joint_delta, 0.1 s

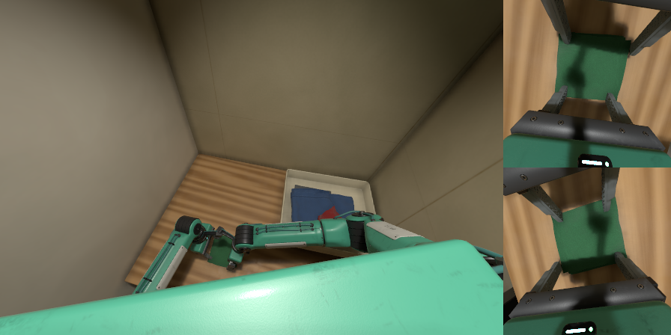R joints 31 20 -89 93 34 -61 14, 345 32 21, 2 26 -96, 91 -40 -9, 105. L joints -1 15 -28 93 29 -84 -87, 389 120 16, -10 -26 -96, -92 39 0, 75. Torso joints 896. Base. Head -9 52. Camera 127 -11 880, 61 -9 -79, -15 -99 0

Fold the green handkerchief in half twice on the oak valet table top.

R500499500494508505494501 L502499499496501497500500 B500500500 E501501
